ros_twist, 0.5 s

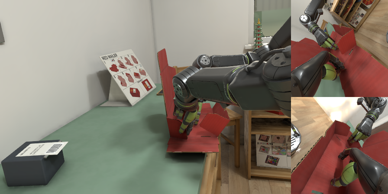R 480 -105 798, 20 3 -98, -4 100 2, 76, tips 15 1 125, 23 91 125, 7 93 126, -10 40 66, -22 39 59. L 485 85 820, 32 -6 -94, 4 100 -5, 0, tips 6 -47 121, 26 -53 126, 6 -61 128, -10 -43 56, -22 -42 50. Base. Camera 327 803 1132, 35 -90 -25, -94 -34 -10

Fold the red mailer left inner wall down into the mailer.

right_twist: {linear: {x: 0.001, y: 0.000, z: 0.000}, angular: {x: 0.00, y: 0.00, z: 0.00}}
right_gripper: {position: 0.077}
right_thumb: {thumb_x: 0.003, thumb_y: -0.002, thumb_z: 0.000}
right_index: {index_x: -0.001, index_y: 0.002, index_z: 0.000}
right_middle: {middle_x: 0.000, middle_y: 0.000, middle_z: 0.000}
right_ring: {ring_x: 0.000, ring_y: 0.000, ring_z: 0.000}
right_little: {little_x: 0.000, little_y: 0.000, little_z: 0.000}
left_twist: {linear: {x: 0.058, y: -0.053, z: 0.053}, angular: {x: 0.09, y: 0.32, z: 0.40}}
left_gripper: {position: 0.000}
left_thumb: {thumb_x: 0.000, thumb_y: 0.000, thumb_z: 0.000}
left_index: {index_x: -0.002, index_y: 0.004, index_z: -0.003}
left_middle: {middle_x: 0.000, middle_y: 0.000, middle_z: 0.000}
left_ring: {ring_x: 0.000, ring_y: 0.000, ring_z: 0.000}
left_little: {little_x: 0.000, little_y: 0.000, little_z: 0.000}
cmd_vel: {linear: {x: 0.000, y: 0.000}, angular: {z: 0.000}}
